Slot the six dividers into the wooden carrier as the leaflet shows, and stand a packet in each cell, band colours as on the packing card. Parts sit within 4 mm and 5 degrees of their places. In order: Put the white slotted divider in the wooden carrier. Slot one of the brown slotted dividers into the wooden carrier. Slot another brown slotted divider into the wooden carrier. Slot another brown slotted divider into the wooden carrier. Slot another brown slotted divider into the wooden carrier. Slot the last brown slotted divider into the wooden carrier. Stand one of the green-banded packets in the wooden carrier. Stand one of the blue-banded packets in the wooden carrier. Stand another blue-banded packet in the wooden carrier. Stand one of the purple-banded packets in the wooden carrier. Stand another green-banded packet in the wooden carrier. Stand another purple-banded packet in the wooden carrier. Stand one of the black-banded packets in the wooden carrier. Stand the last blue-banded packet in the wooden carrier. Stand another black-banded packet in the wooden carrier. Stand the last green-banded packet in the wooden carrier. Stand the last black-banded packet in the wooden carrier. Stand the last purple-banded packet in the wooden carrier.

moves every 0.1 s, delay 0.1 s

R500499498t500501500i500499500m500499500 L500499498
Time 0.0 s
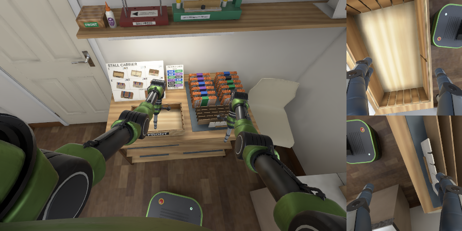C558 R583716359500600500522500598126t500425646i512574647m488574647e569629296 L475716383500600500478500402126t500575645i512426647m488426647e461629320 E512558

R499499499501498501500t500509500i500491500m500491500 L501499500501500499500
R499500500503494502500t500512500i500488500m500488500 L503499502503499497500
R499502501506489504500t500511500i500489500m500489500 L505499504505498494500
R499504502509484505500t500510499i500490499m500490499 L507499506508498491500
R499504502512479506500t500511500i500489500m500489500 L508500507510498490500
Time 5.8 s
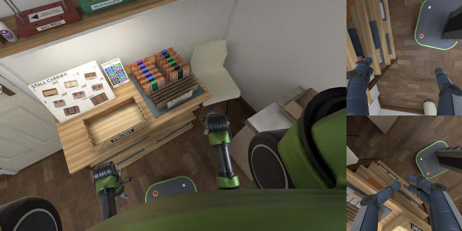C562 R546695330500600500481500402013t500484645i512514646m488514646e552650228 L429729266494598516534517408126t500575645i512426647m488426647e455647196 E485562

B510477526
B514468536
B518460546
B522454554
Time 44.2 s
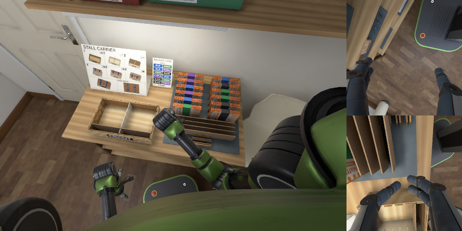C562 R496695334499600496483496401013t500484645i512515647m488515646e550655259 L429729266494598516534517408126t500575645i512426647m488426647e456647196 E485562

R571499495502500499500
R572499495
R571500495
R571500495502500499500
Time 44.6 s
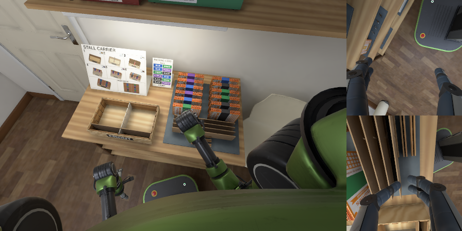C562 R518695332499600497483497401013t500484645i512515647m488515646e558653245 L429729266494598516534517408126t500575645i512426647m488426647e456647196 E485562

R569500495
R564501495502500499500
R556502496
R543506496
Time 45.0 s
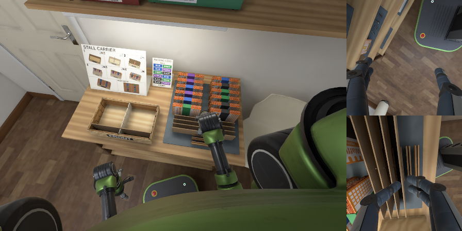C562 R540696331499600499483499401013t500484645i512515647m488515646e556651232 L429729266494598516534517408126t500575645i512426647m488426647e455647196 E485562

R530509498
R518509499
hold
hold
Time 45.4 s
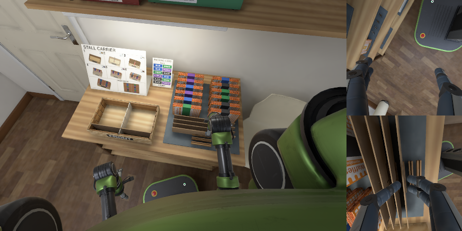C562 R550698330500600499483499401013t500484645i512515647m488515646e550649228 L429729266494598516534517408126t500575645i512426647m488426647e455647196 E485562

hold
R500500499
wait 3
R499500500
hold
hold
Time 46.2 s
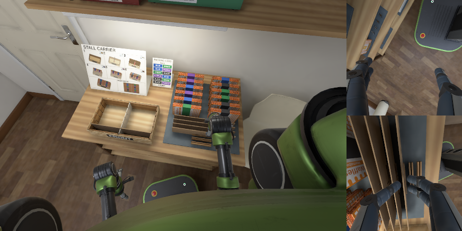C562 R550698330500600500483500401013t500484645i512515647m488515646e550649227 L429729266494598516534517408126t500575645i512426647m488426647e455647196 E485562

hold
R499508500501500500500
R499517500
R499523500
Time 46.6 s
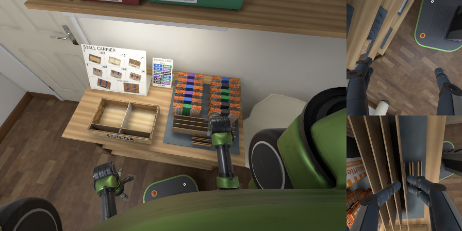C562 R550700330500600500483500401013t500484645i512515647m488515646e550649227 L429729266494598516534517408126t500575645i512426647m488426647e455647196 E485562

R500522500
R500516500
hold
hold
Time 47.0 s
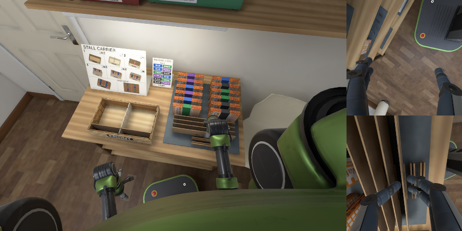C562 R550706330500600500483500401013t500484645i512515647m488515646e550649227 L429729266494598516534517408126t500575645i512426647m488426647e455647196 E485562

hold
hold
Rt500503500i500495500m500496500
Rt500504500i500494500m500495500
Rt500504500
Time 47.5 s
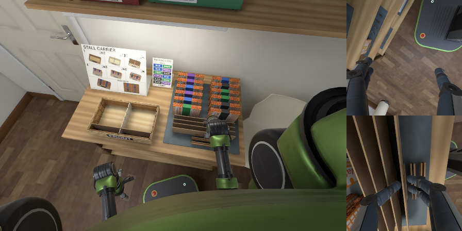C562 R550707330500600500483500401012t500485645i512514647m488514646e550649227 L429729266494598516534517408126t500575645i512426647m488426647e455647196 E485562

Rt500504500i500494499m500495500
Rt500504500i500494499m500495500
Rt500504500i500495500m500495500
Rt500501500i500499500m500499500
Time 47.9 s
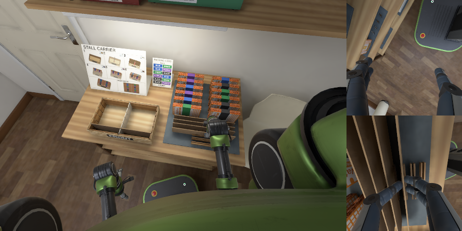C562 R550707330500600500483500401002t500489645i512507647m488509647e550649227 L429729266494598516534517408126t500575645i512426647m488426647e455647196 E485562

Rt500503498i500497498m500498498
Rt500507497i500495497m500496498
Rt500508496i500494497m500495497
R500499500
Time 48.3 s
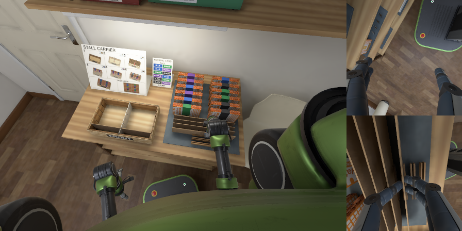C562 R550707330500600500483500401000t500490645i512507646m488507646e550649227 L429729266494598516534517408126t500575645i512426647m488426647e455647196 E485562

R500491500i500493497m500495498
R499482500t500507497
R497472500
R494465500
